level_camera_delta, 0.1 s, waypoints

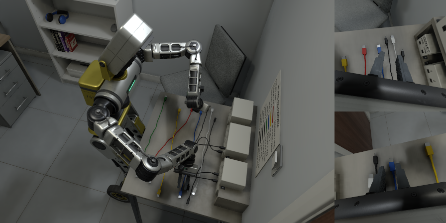R 90 1228 480, -16 77 -62, -97 0 26, 24. L 225 1138 922, 40 76 51, 79 -1 -61, 27. Base. Camera 1285, 1 79 61, 100 -1 0

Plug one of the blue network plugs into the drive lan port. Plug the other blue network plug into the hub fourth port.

R500500500 L501523520500484500500 B500500500
